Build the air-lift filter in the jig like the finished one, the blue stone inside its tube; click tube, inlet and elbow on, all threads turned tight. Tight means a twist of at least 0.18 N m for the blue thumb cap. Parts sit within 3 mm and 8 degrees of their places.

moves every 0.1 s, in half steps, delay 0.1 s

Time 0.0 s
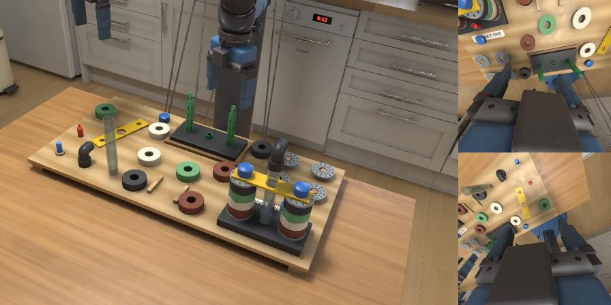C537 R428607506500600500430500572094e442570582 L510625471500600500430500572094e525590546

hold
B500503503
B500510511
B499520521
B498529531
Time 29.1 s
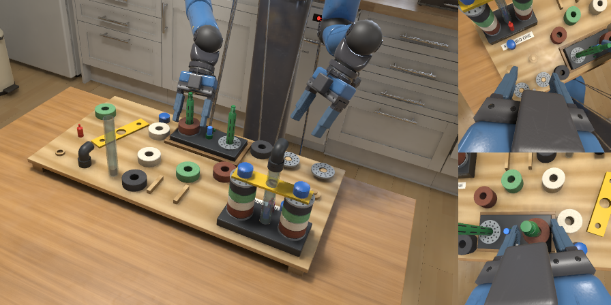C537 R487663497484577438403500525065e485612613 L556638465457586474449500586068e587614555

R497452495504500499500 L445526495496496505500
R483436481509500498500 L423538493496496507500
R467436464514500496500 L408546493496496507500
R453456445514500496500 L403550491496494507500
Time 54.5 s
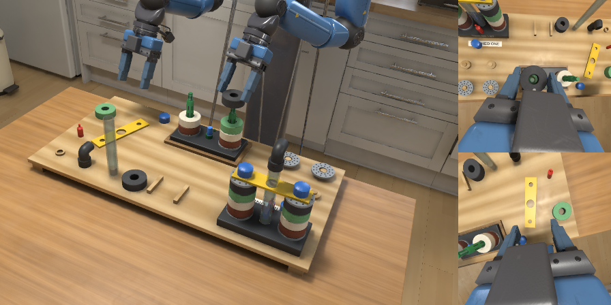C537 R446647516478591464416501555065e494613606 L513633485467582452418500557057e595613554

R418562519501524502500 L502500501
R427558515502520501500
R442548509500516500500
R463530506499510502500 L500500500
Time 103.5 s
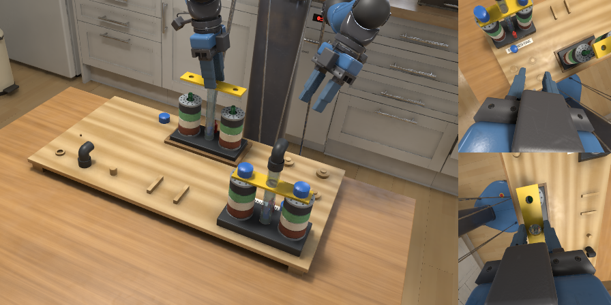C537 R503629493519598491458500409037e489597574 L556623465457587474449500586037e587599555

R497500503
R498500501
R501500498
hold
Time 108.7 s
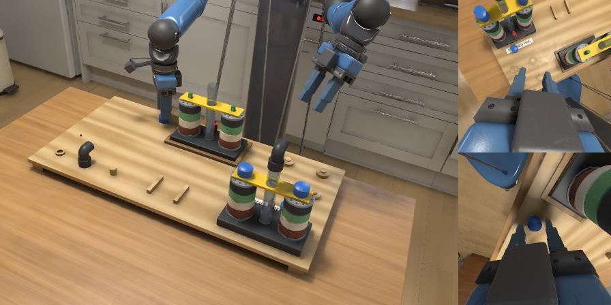C537 R469670518500600500527500404044e488599595 L556623465457587474449500586037e587599555

R502522501
R500506500
hold
R500498500498500499482
hold
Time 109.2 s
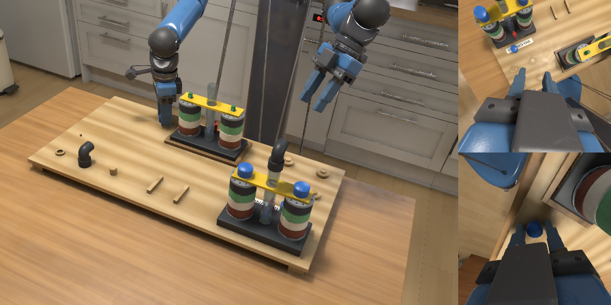C537 R469674518500600500527500404044e488599594 L556624465457587474449500586037e587599555

hold
hold
hold
hold
R500496500500500500495
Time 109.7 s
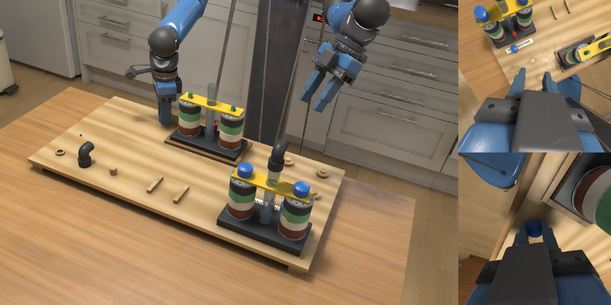C537 R469674518500600500527499404031e488599594 L556624465457587474449500586037e587599555

R500470500500492500500
R500440500500484500500
R505416497502474501500
R510402493502466501500
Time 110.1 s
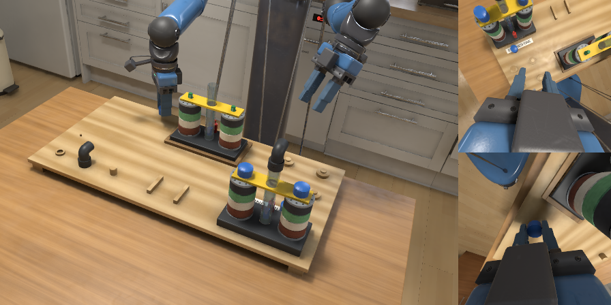C537 R469665518500600499535499406031e489599595 L555624465457587475449500586037e587599555

R515402483500464500500
R520410479500462500500
R528424473502462501500
R535440464502462499500
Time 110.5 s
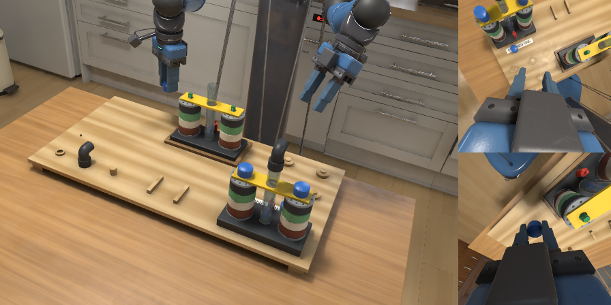C537 R473644514499600499560500420031e488599593 L556623465457587474449500586037e587599555

R545458452501462498500
R552474446500464500500
R551490450500470500500
R543502458501478498500
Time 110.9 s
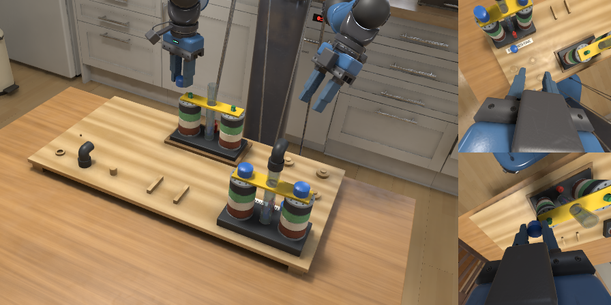C537 R483636504499600500580501440031e487598582 L556624465457587474449500586037e587599555

R523504475499488498500
R508502494498496499500
hold
hold
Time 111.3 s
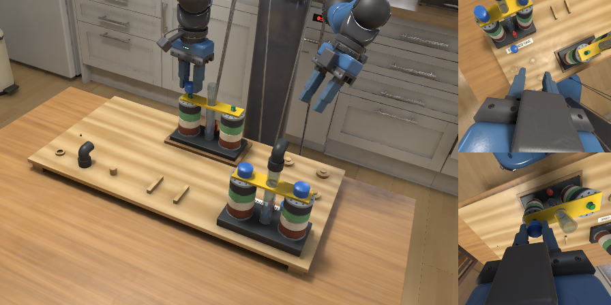C537 R488637499500600500584500446031e488598577 L556624464457587475449500586037e587599555

hold
hold
R500506500
R502512501
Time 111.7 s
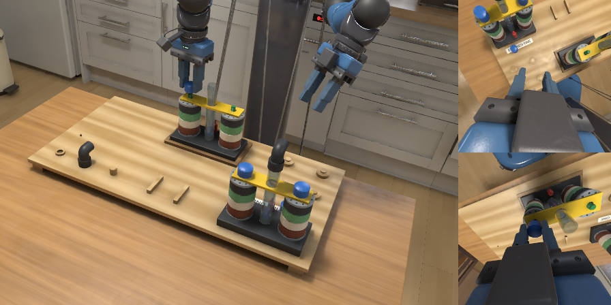C537 R487637500500600500584500446031e488598577 L556624465457587474449500586037e587599555

R502518501
R500518500
R499512502
hold
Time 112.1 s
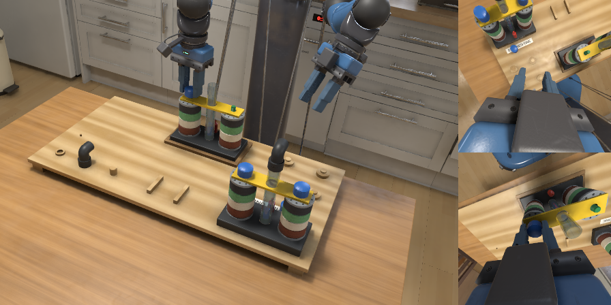C537 R488641500500600500584500446031e488598578 L556623465457587474449500586037e587599555

hold
R500504500500546500500
R500504500500592500500
R500504500500608500500
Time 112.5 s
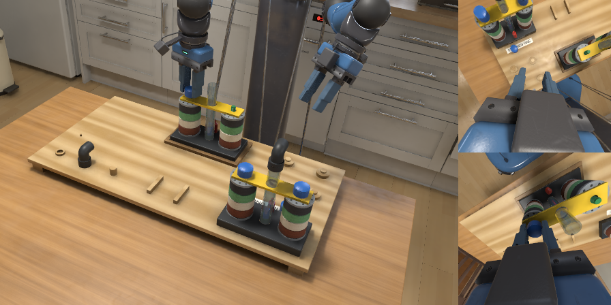C537 R488641500500600500569500428031e488598578 L556624465457587474449500586037e587599555

R500504500500610500500
R500504500500612500500
R499504502500612500500
R499504502500610500500
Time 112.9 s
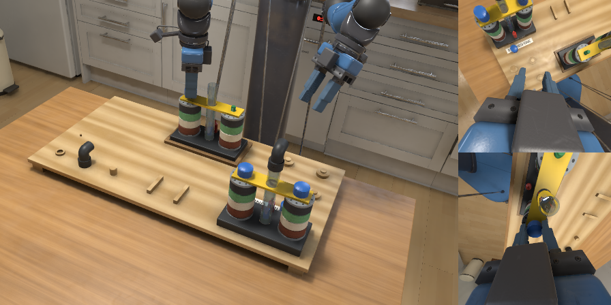C537 R488641499500600500493500400031e488598578 L556624465457587474449500586037e587599555

R499504502500610500500
R499504502500610500500
R499504502500612500500
R501504502500612500500
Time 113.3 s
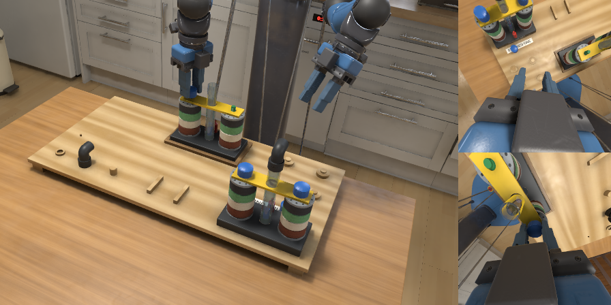C537 R488641499500600500422500438031e488598578 L556624465457587474449500586037e587599555

R501504502500610500500
R501504502500610500500
R501504502500612500500
R501504502500612500500
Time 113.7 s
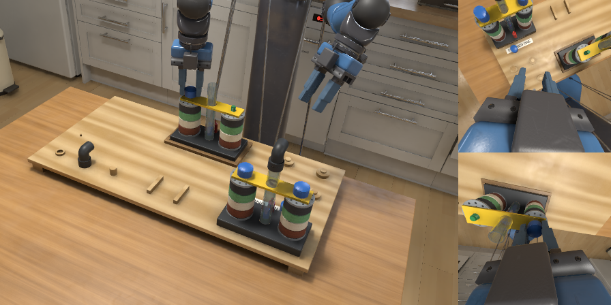C537 R488641499500600500401500516031e488598578 L555624465457587475449500586037e586599555

R501504502500610500500
R501504502500610500500
R501504502500612500500
R501504502500612500500
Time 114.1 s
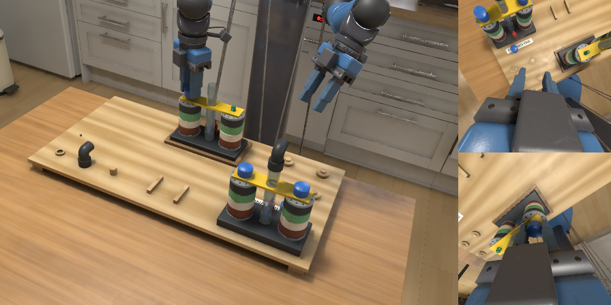C537 R487641499500600500446500584031e488598578 L555623465457587474449500586037e587599555

R503504503500612500500
R503504503500610500500
R504504501501610498500
R502504501501610498500
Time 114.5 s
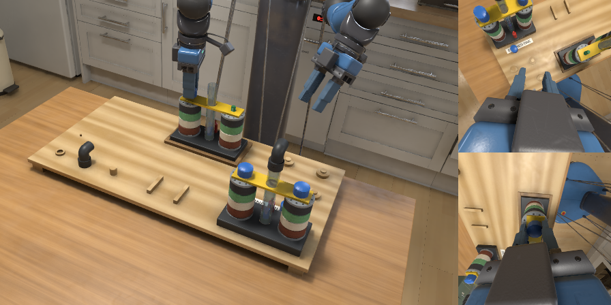C537 R487641499500600500526500596031e488598578 L555623465457587474449500586037e587599555

R502504501500610500500
R502502501500612500500
R502502501500606500510
R502502501500572500508
